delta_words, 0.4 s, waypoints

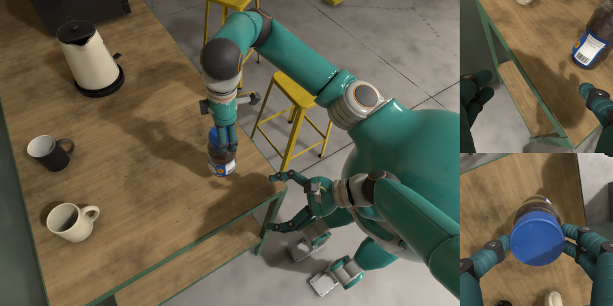R -16 571 404, -1 100 2, 28 2 -96, 57, tips 0 -38 146, 12 36 147, -12 37 146. L 114 652 263, -81 57 11, 5 -11 99, 104, tips 0 61 145, 12 -60 146, -12 -60 146. Camera 792, 1 85 52, 100 -1 0

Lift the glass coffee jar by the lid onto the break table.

R right 12 down 35 near 10 ccw 2 close 15t500521496i500485497m500482497 L right 18 up 11 near 29 ccw 2 tipright 4t500500500i500500501m500500500
